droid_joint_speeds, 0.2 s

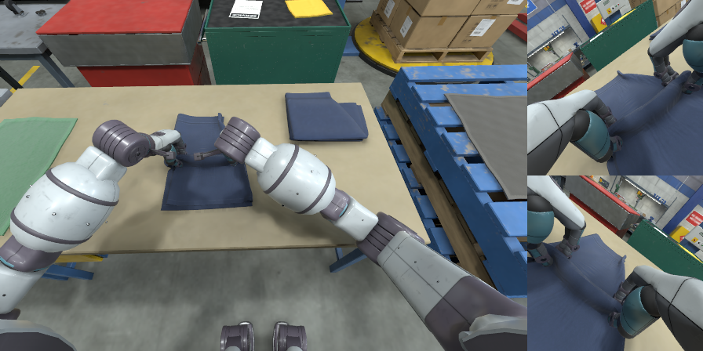R joints 53 15 -55 112 8 -91 48, 615 104 843, 0 0 -100, 98 19 0, 4, tips 23 48 151, 30 71 154, 6 72 154. L joints 29 46 -17 122 30 -75 31, 608 290 845, -1 -1 -100, -100 7 1, 4, tips 23 -49 151, 30 -73 154, 6 -73 154. Torso joints 489. Base. Head 0 58. Camera 178 0 1439, 53 0 -85, 0 -100 0

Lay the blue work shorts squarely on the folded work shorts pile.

[0.05, -0.02, 0.05, 0.09, 0.04, -0.14, -0.02, 1.00, 0.000, 0.000, 0.000, -0.003, -0.008, 0.000, 0.003, -0.006, -0.002, 0.06, 0.04, 0.04, 0.09, 0.07, -0.13, 0.03, 1.00, 0.000, 0.000, 0.000, 0.000, 0.000, 0.000, 0.005, 0.009, 0.002, 0.001, 0.000, 0.000, 0.00, 0.00, 0.00]
